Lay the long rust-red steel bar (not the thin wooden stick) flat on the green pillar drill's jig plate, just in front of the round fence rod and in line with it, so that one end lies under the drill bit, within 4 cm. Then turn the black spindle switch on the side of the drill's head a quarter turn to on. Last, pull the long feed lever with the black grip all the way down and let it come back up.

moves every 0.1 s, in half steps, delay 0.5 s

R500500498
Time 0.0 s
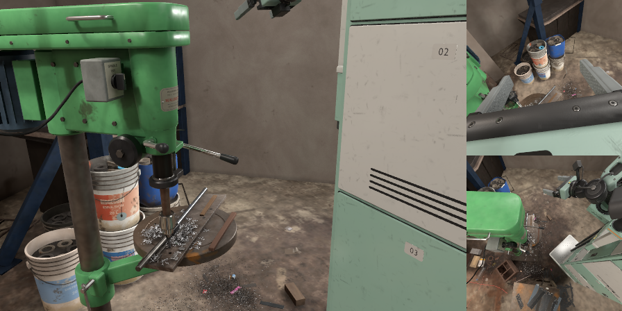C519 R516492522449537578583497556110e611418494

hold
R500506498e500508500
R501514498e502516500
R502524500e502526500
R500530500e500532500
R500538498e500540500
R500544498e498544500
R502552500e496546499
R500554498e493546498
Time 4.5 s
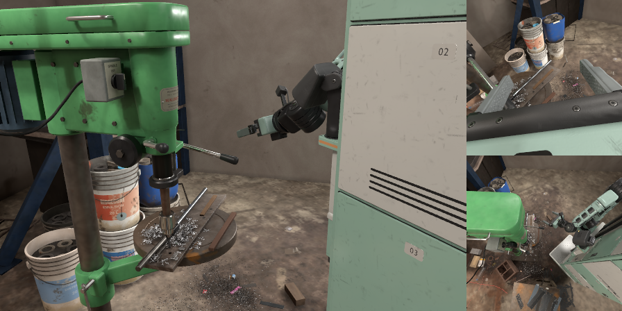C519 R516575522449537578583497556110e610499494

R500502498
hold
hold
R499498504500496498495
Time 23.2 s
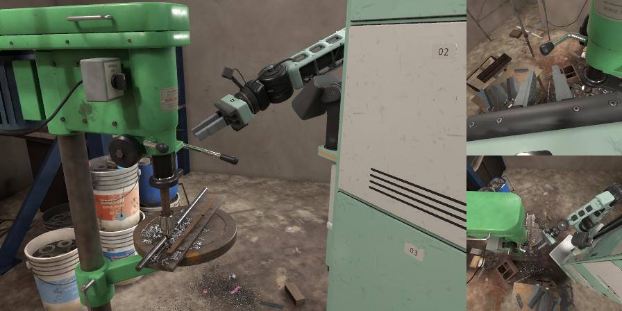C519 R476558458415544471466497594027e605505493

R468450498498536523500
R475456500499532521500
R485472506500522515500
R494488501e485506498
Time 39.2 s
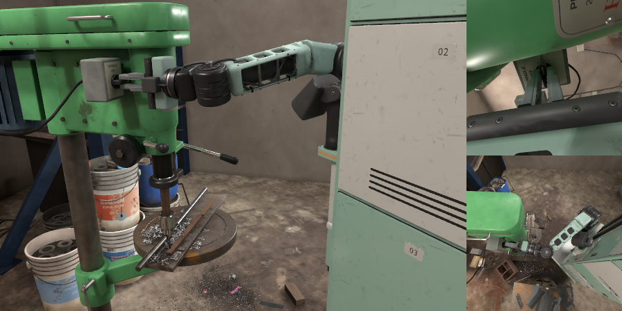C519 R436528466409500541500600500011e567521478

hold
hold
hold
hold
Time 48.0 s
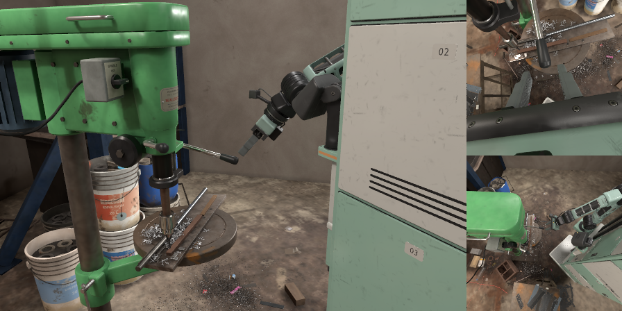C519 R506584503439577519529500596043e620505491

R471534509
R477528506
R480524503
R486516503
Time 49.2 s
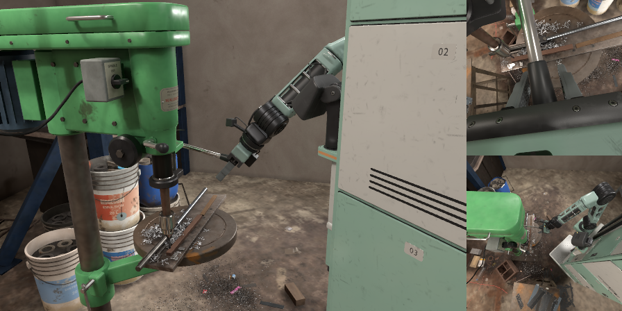C519 R490605508439577518529500596043e593508501

hold
hold
hold
hold
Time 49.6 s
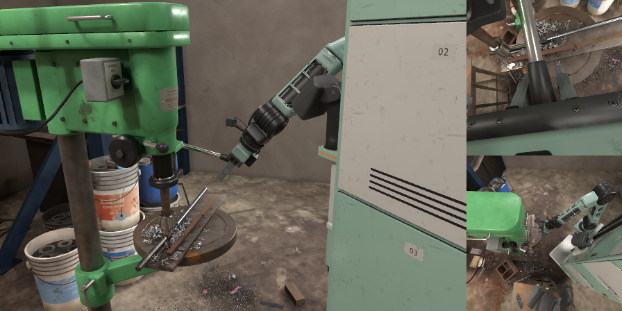C519 R490605508439577518529500596024e593508501

hold
hold
hold
hold
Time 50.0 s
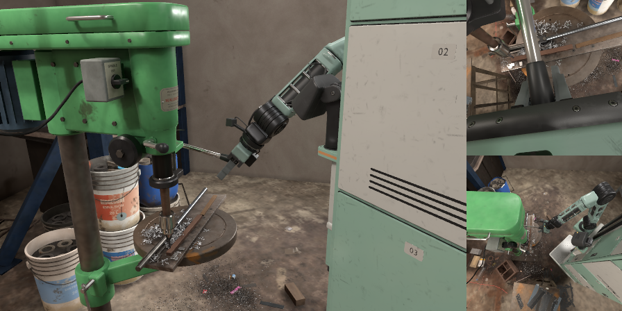C519 R490605508439577518529500596024e593508501

hold
R496508499500500502500
R492516500501500504500
R488524501503500505500
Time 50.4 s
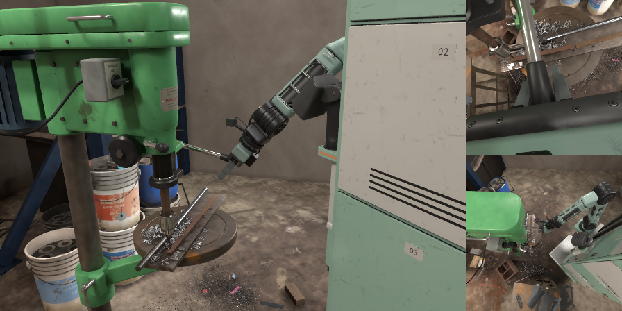C519 R490605508439577518529500596025e593508501

R486528502501500506500
R486530502503500505500
R486528502501500504500e470510495
R488524501501500504500
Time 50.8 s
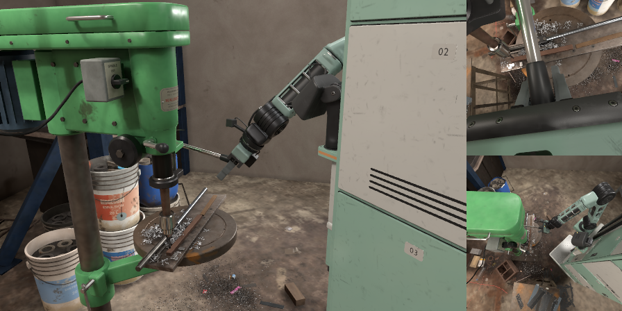C519 R489606508438576518529500596025e593508501

R488524501501500504500
R485528500
R484532500501500504500
R484532500
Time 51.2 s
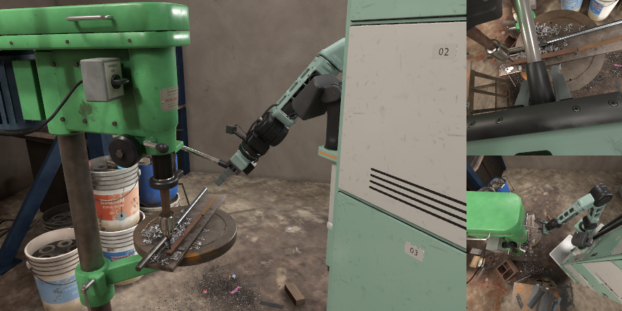C519 R487610509434573519528500596025e589509500

R484532502
R484532502
R484534502
R484532502502502501500
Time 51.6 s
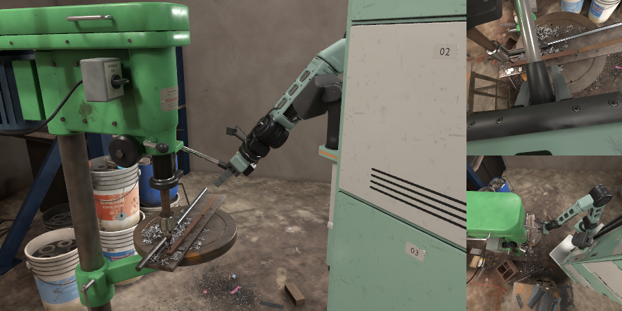C519 R487611509433572519528501596025e587509500

R484532502
R484532502
R484534502
hold
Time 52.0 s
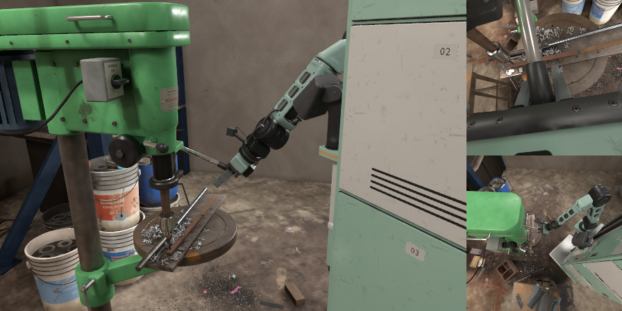C519 R486611509432571519528501596025e586510501

R484534502
hold
R484532502
R484532502
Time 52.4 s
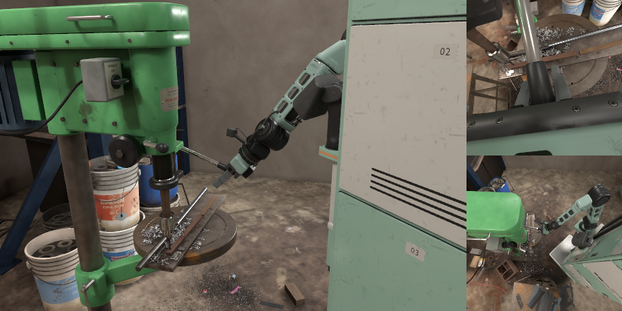C519 R486612509431570520528501596025e586510501

R484532502
R484532502502500501500
R482532503
hold
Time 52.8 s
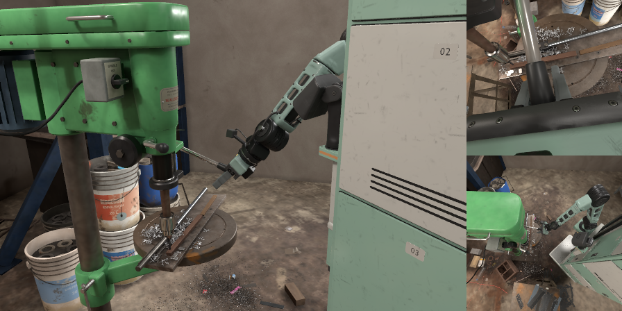C519 R486612509431570520528501596025e585510501

R484532502
R484534502
hold
R482534503
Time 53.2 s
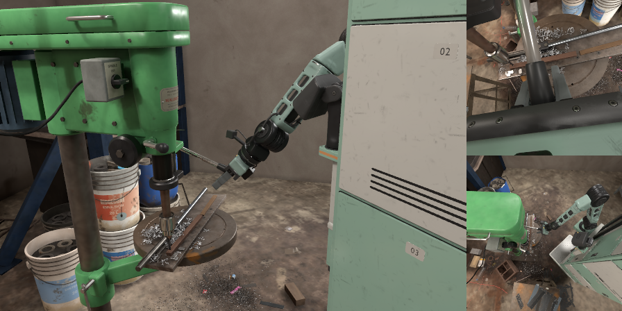C519 R485613509431569520528501596025e585511502

hold
R482532503
R482532503502502501500
R482532503
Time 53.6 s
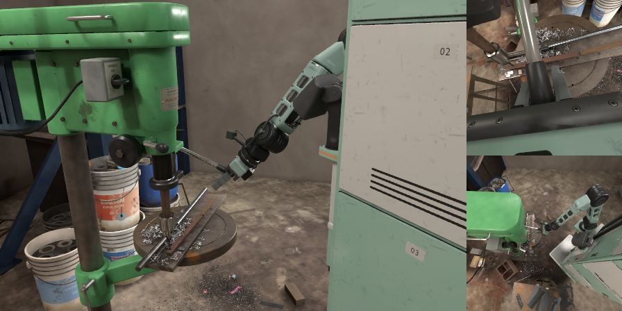C519 R485613509430569520528501596025e584511502

R482532503
R482534503
hold
R482534503
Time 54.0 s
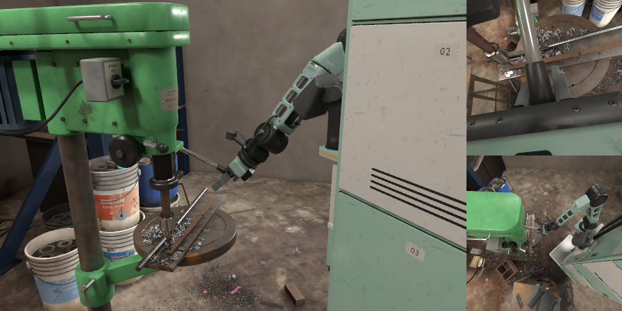C519 R485614510430569520528501596025e583511503

hold
hold
hold
hold
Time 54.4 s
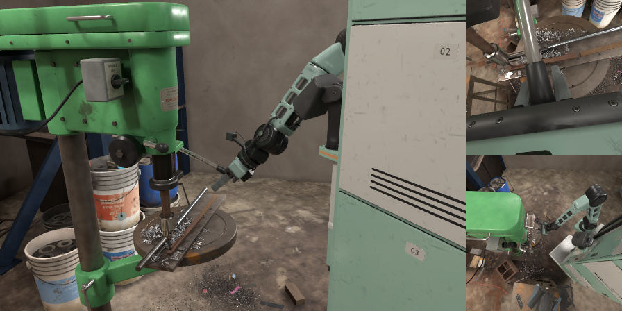C519 R485614510430568520528500596025e583511503

hold
hold
hold
R482530503500500500500
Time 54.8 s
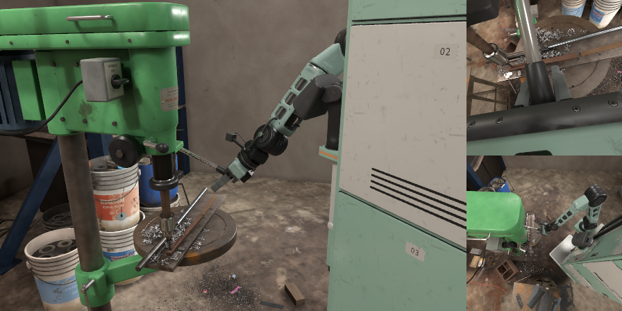C519 R484615510430568521528500596025e582512503

R482532503500500502500
R480534503
R478536504
R478536504502500501500
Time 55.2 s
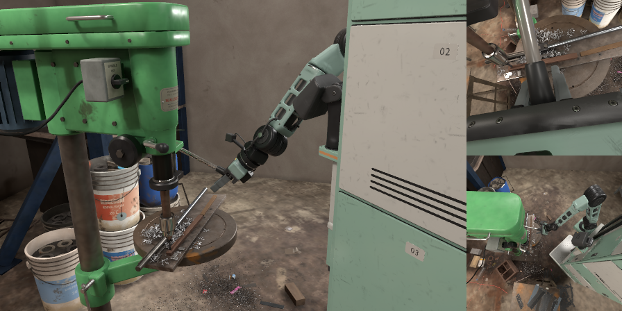C519 R484615510430568521528500596025e582512504

R476538504
R476538504
R476538504
R476538504502502501500
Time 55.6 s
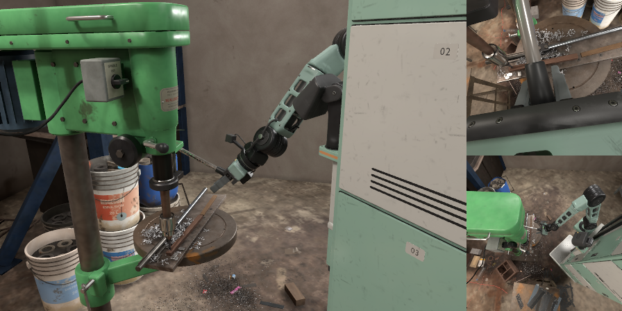C519 R484616510429567520528501596025e581512504

hold
R478538504
R478538504
R478536504
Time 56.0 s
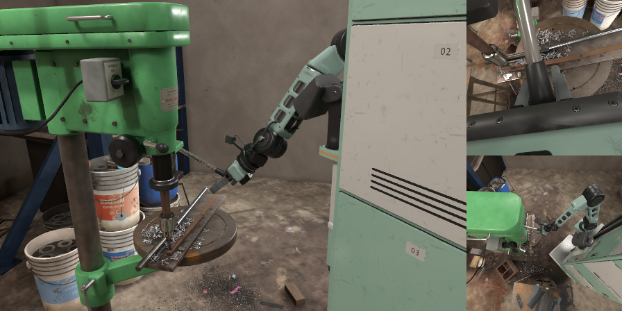C519 R483616510428567520528500596025e580513505

R476536504
R476536504500502502500
R476536504
R476536504
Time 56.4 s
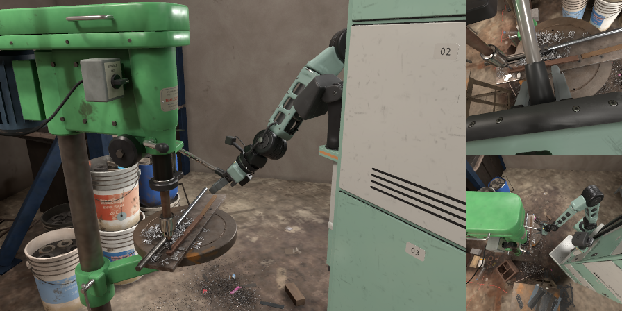C519 R483617510428566521528500596025e579513506

hold
R476536504
hold
R476536504
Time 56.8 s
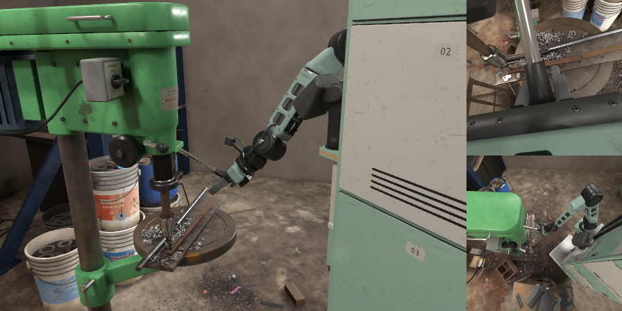C519 R482618510427565521528500596025e578514506

R476536504502500501500
hold
R476536504
R476536504
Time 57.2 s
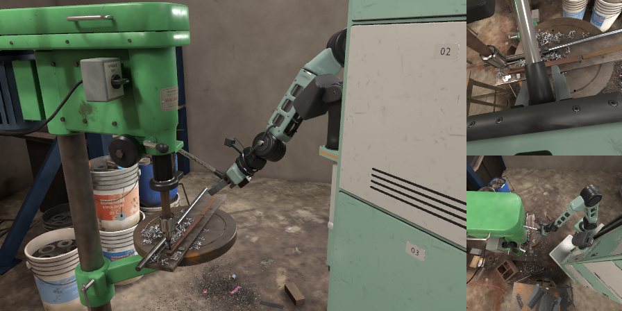C519 R482618511427565521528500596025e577514507

hold
R476534504500502502500
R476534504
R476534504
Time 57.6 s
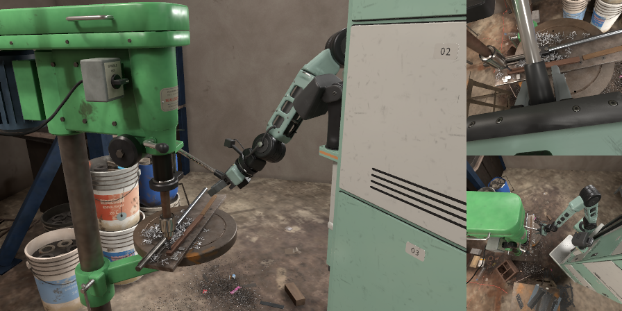C519 R481619511427565521528500596025e577515507

R476534504
R476534504
R476534504
R474534505
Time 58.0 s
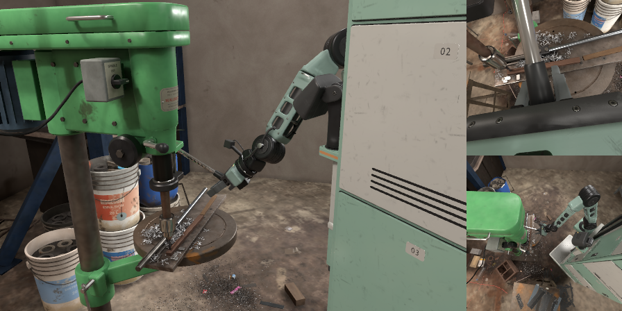C519 R481619511426564521528500596025e576515508

R474534505502502501500
R474534505
R474534505
hold
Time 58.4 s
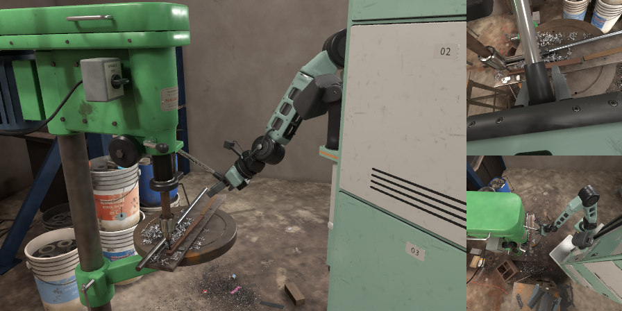C519 R481620511426564521528500596025e575515508

R474534505
R474534505
R474534505
R474534505500500502500
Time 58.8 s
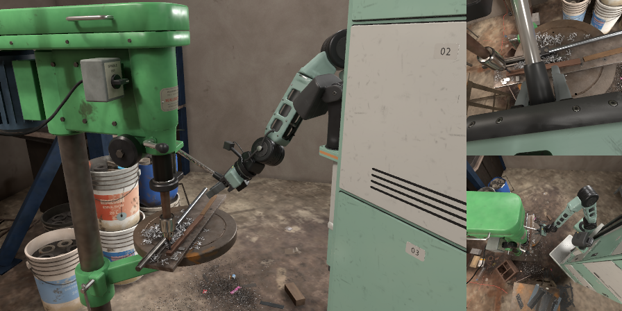C519 R480621511426563522528500596025e574516509

hold
R474534505
R474534505
R474534505502502500500
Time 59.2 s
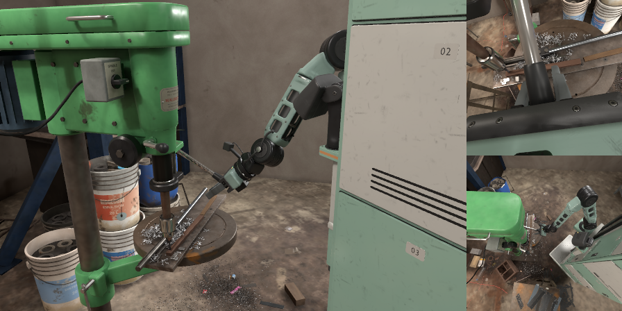C519 R480621511426563522528500596025e573516509

hold
R474532505
R474532505
R474532505500502502500
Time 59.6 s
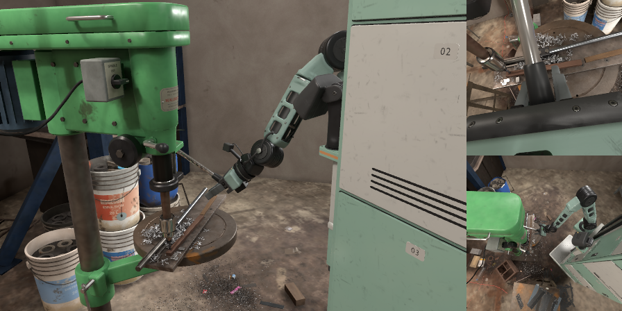C519 R479622511425562521528501596025e573517510

R472532505
hold
R472532505
R472532505
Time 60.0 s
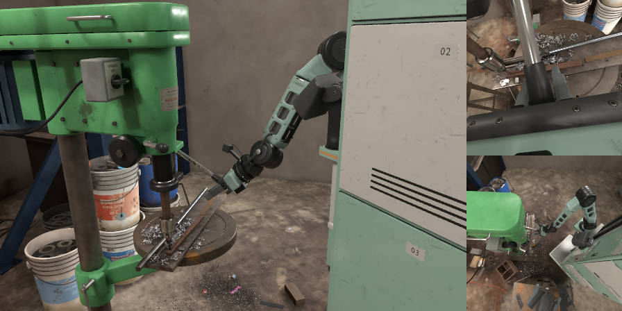C519 R479622511425562522528500596025e572517510

R472532505502502501500
R472532505
R472532505
hold
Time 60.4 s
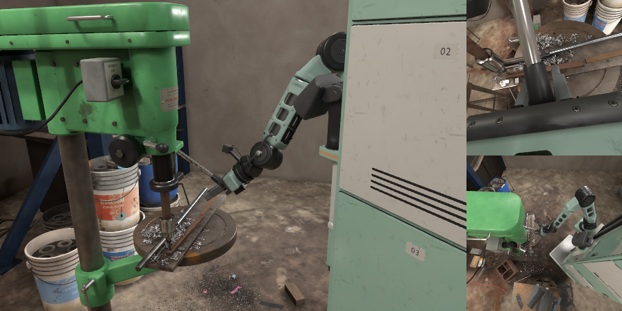C519 R478623512424561522528501596025e571518511

R472532505
R472532505
R472532505
R472532505
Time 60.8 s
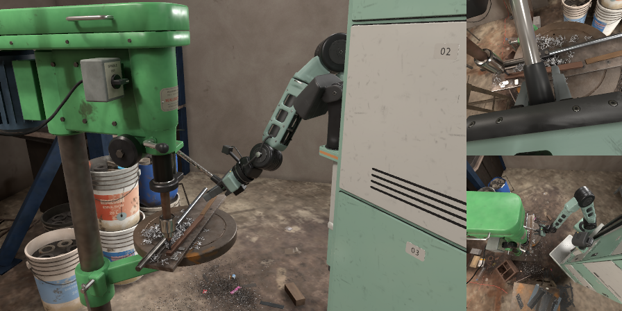C519 R478623512424561522528500596025e570519511

R472532505500502502500
R472530505
R472530505
R472530505
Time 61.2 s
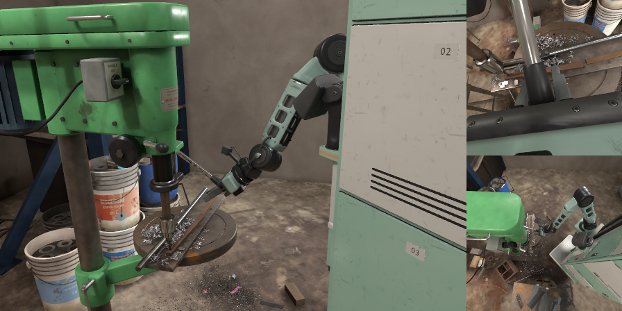C519 R477624512424561522528500596025e569519511

R472532505
hold
R472530505502502501500
R470530506
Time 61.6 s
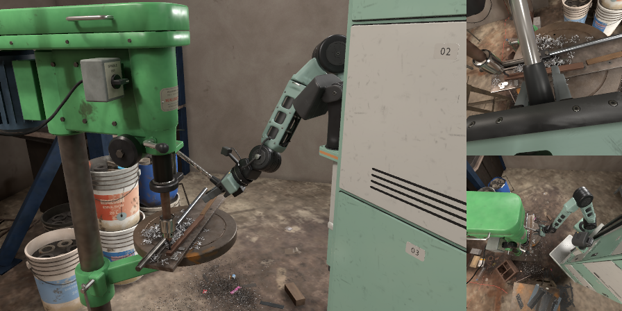C519 R477624512423560522528501596025e569520512

hold
R472530505
R472530505
R472530505
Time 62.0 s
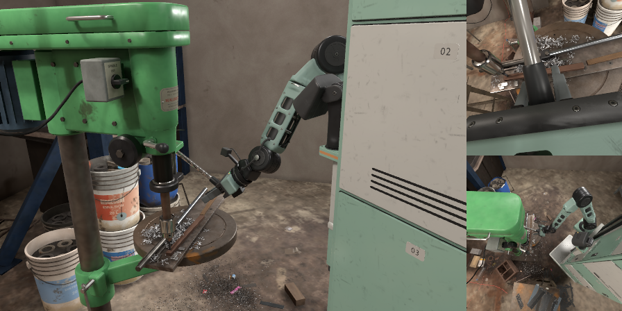C519 R476625512423560522528501596025e568520512

hold
hold
hold
hold
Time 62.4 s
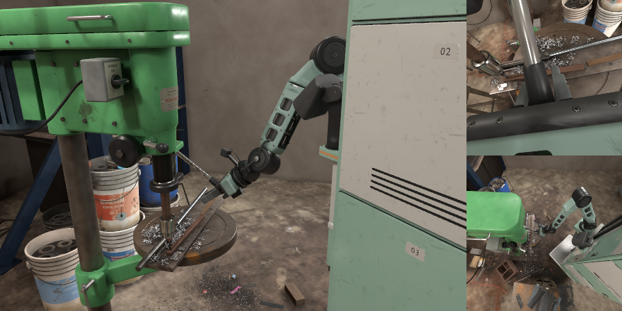C519 R476625512423559523528500596025e567521512

hold
R474526505
R472528505500500502500
R470528506
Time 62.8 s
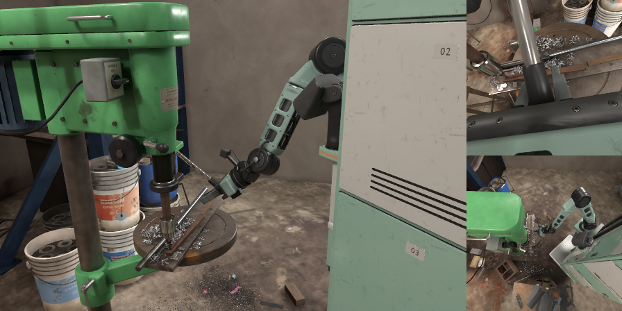C519 R475626513423559523528500596025e567521513

R469530506
R469530506502502501500
R469530506
R469530506
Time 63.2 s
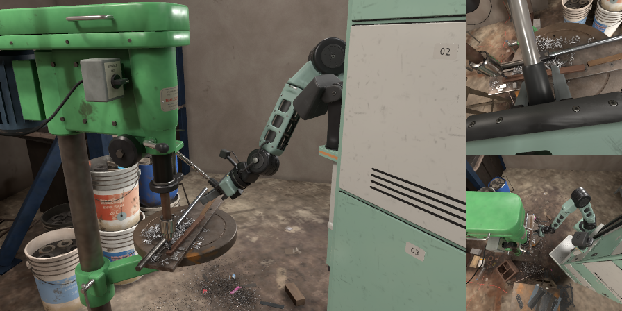C519 R475626513422559523528500596025e566521513

R469530506
R469530506500502502500
R469530506
R469530506
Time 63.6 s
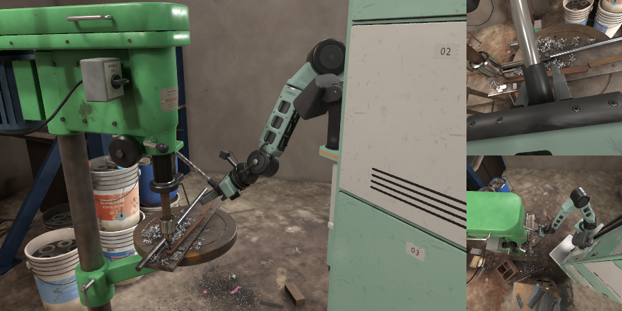C519 R474627513422558523528500596025e565522514

R469530506
R469530506
R469530506502502501500
R469530506
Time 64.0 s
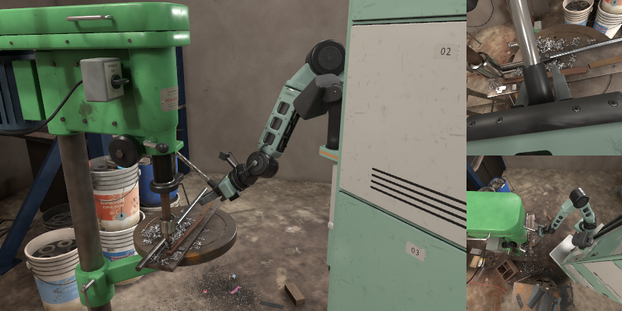C519 R474627513421557523528500596025e564523514

R469530506
R469530506
R467530507
hold
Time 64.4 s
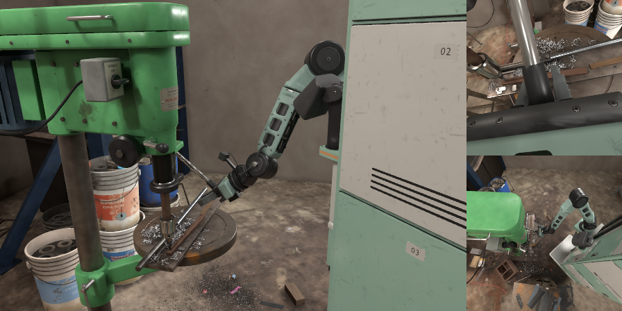C519 R473628513421557523528501596025e564524515

R467530507
hold
R467528507500502502500
R467528507
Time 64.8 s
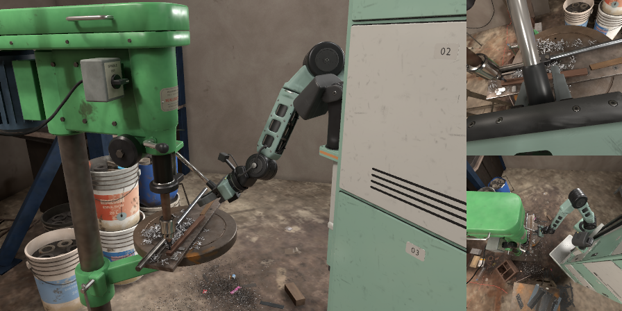C519 R473628513420556523528500596025e563524515

R467528507
R467528507
R467528507
R467528507502502500500
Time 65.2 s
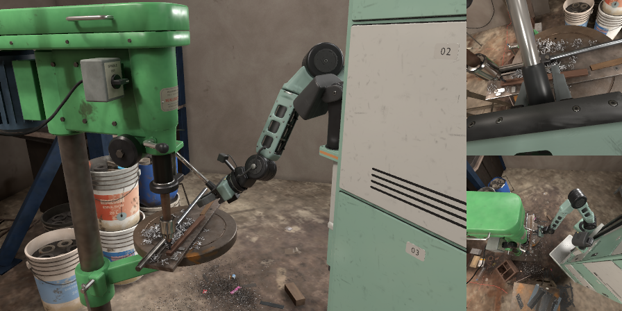C519 R472629513420556523528500596025e562525515

R467528507
R467528507502502501500
R465528507
hold
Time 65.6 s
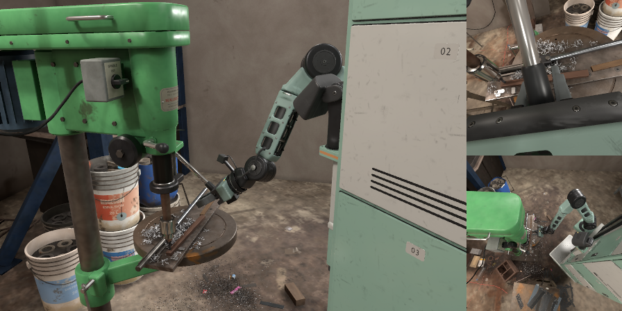C519 R471629514420555523528501596025e561526516

R465528507
hold
R465528507
hold
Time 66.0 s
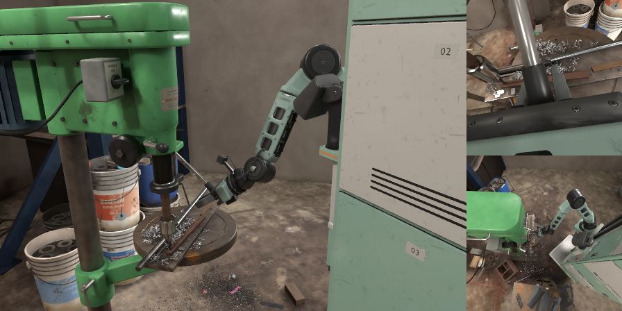C519 R471630514419555523528501596025e561526516

hold
hold
R469524506502502500500
hold
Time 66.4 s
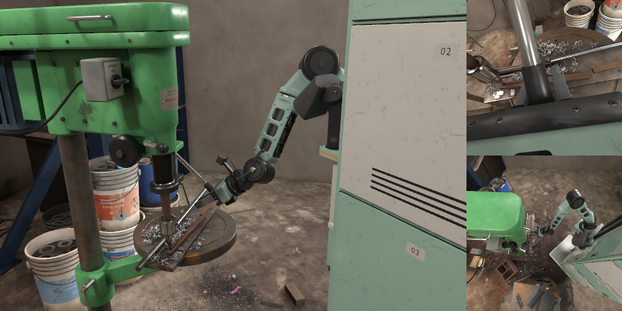C519 R470630514419554523528500596025e560527516

hold
hold
R472522505
hold
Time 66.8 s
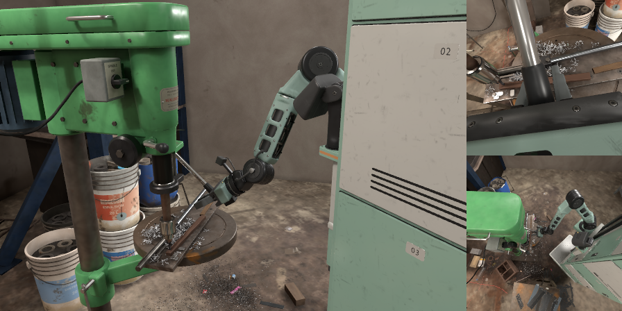C519 R470631514419554523528500596025e559527517

hold
hold
R474520505
hold
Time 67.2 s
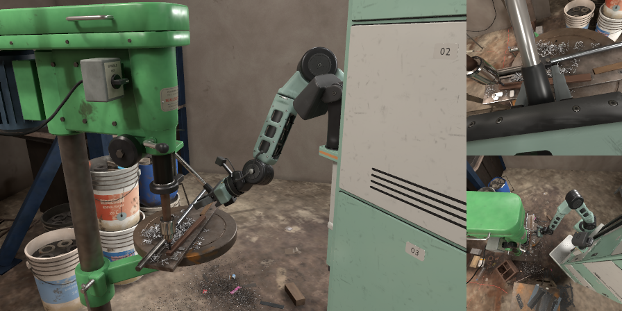C519 R469631514419553523528500596025e559528517

hold
hold
hold
hold
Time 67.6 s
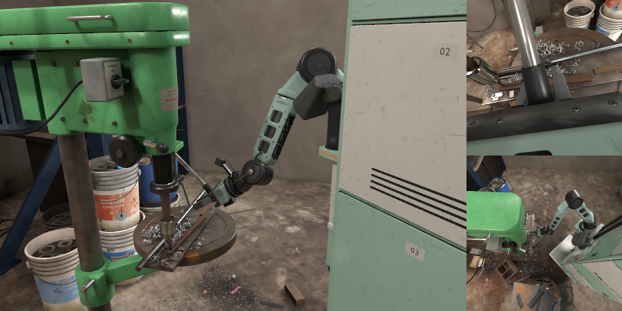C519 R469632514419553523528500596025e558528517

hold
R480512503
hold
R493500498500502500500
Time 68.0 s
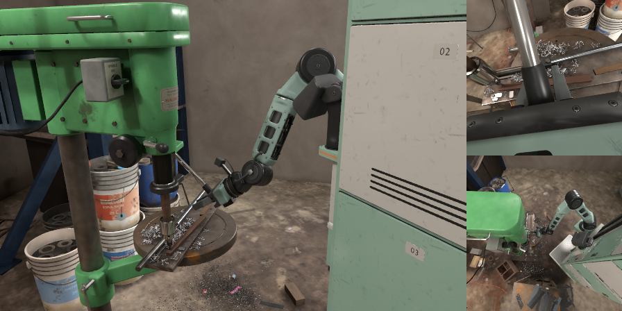C519 R469632514419553523528500596025e558528517

hold
R493500498
R493500498
hold
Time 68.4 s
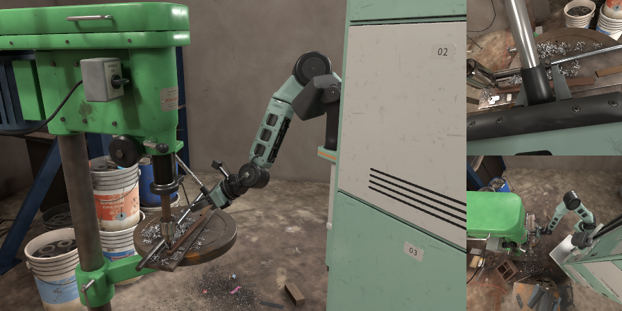C519 R466634515418553523528500596025e556530518

R494500500
R494502500
hold
hold
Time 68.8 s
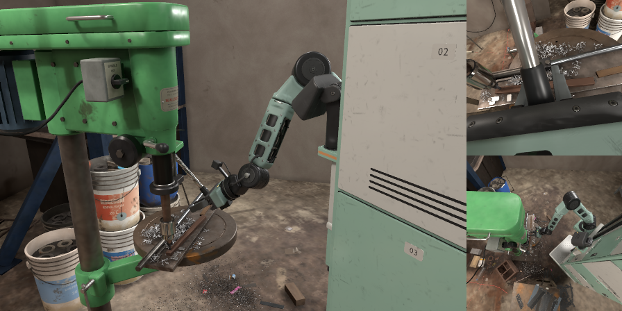C519 R466634515418553523528500596025e556531518

hold
hold
R486504502500502502500
R478510504501502504500
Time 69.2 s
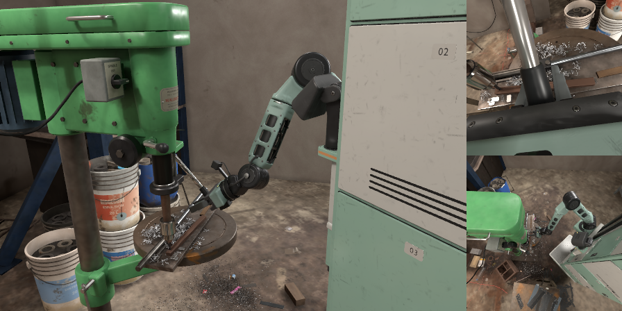C519 R466634515418552524528500596025e555531518

R476510504
R482508503500502502500
R484504502
R486504502
